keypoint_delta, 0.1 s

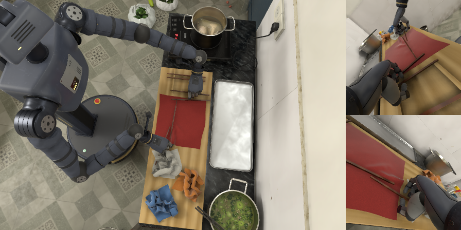R -38 1245 236, 8 100 -3, 94 -9 -33, 7, tips 18 31 106, 18 63 108, 6 43 74, -10 40 66, -21 39 60. L 112 1240 527, -1 100 -9, 15 9 99, 7, tips 18 -31 106, 18 -63 108, 6 -43 74, -10 -40 66, -21 -39 59. Base. Camera 2007, 1 95 31, 100 -1 0

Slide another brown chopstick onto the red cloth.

R499506501500501500500501500t500500500i500500500m500501500r500500500l500500500 L500507500501500505500499496t500500500i500500500m500500500r500500500l501500499 B500500500
